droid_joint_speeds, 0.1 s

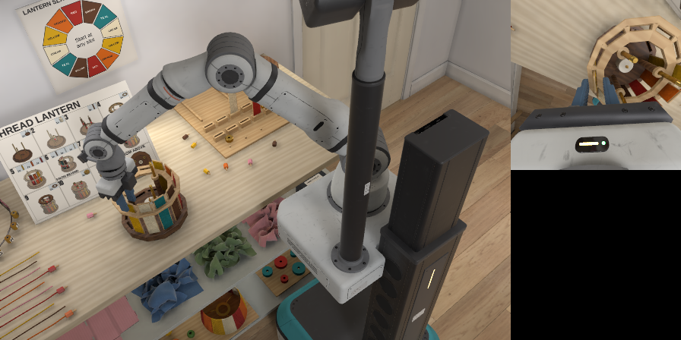R joints -58 40 85 0 55 22, 389 519 151, 1 0 -100, 59 -81 0, 26. Torso joints 505. Base. Camera -519 619 1092, 61 -33 -72, -56 -83 -9

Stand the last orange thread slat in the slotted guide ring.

[0.23, -0.33, 0.23, -0.01, 0.11, -0.35, 0.77, -0.001, 0.000, 0.000, 0.00]
